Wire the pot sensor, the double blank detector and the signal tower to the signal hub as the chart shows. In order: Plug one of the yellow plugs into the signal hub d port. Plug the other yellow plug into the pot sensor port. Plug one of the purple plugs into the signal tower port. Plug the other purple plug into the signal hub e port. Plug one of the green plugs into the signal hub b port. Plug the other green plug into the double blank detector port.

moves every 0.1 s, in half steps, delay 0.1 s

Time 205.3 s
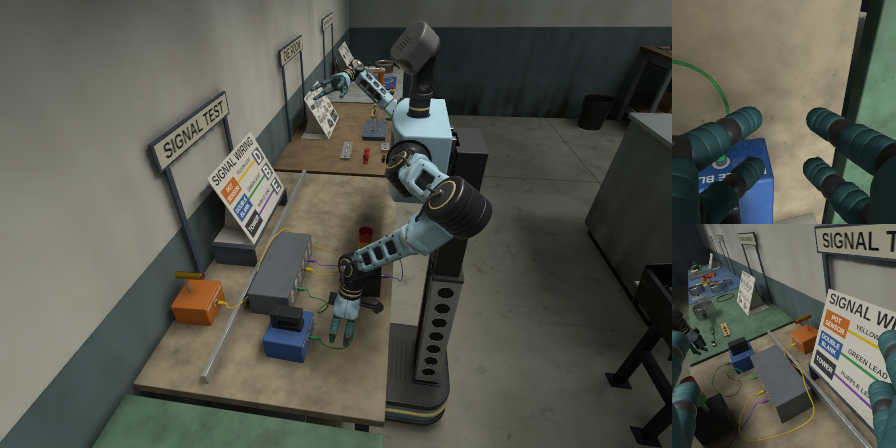C536 R492603623448516416419521554112t519434631i519566631m481566631r481434631e574638639 L503699408481596480483477404026t519521631i519479631m481479631r481521631e559590396

hold
hold
hold
hold
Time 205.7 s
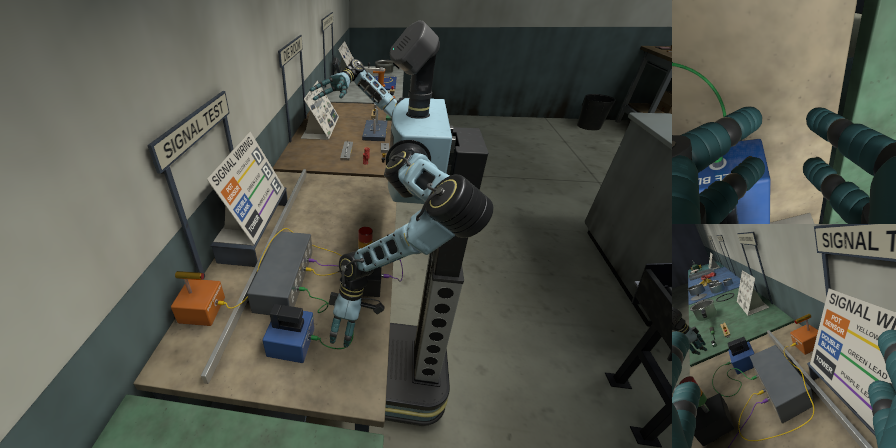C536 R492603623448516416419521554112t519434631i519566631m481566631r481434631e574638639 L503699407481596479484476404026t519521631i519479631m481479631r481521631e560590396

hold
L500500500
hold
hold
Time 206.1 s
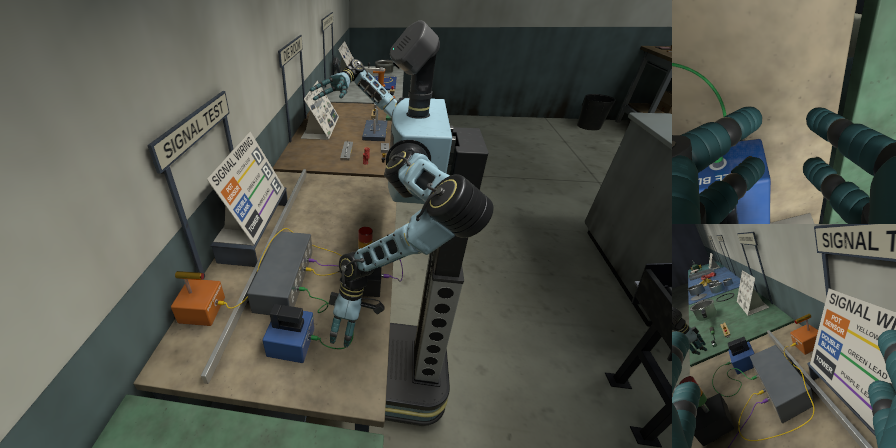C536 R492603623448516416419521554112t519434631i519566631m481566631r481434631e574638639 L503699407481596479484476404026t519521631i519479631m481479631r481521631e560590396

done
